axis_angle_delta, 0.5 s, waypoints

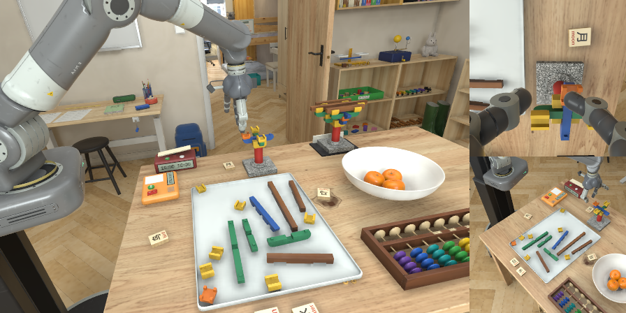R 681 85 218, 3 4 -100, 29 96 4, 34, tips 0 -30 176, 30 123 158, 0 28 178, -30 123 158. Base. Camera 276 -743 552, 37 81 -45, 89 -44 -7

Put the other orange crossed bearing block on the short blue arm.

position: -10.3 -14.8 -1.4; rotation: 0.04 0.09 -1.00 8.2; gripper: 3.8; thumb: 0.0 -0.1 0.0; index: 0.0 0.1 -0.1; middle: 0.0 0.2 0.0; ring: 0.0 0.1 -0.1
base: 0.0 0.0 0.0
